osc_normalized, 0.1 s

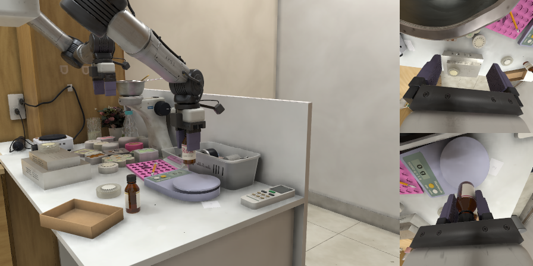R 359 -490 149, 0 -1 -100, 0 -100 1, 37. L 308 -40 279, 0 0 -100, 0 -100 0, 94. Camera -186 -1260 364, 60 78 -19, 79 -61 -2

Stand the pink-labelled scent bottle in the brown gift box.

[-0.140, 0.005, 0.027, 0.000, 0.000, 0.000, 0.29, 0.000, 0.000, 0.000, 0.000, 0.000, 0.000, -1.00]
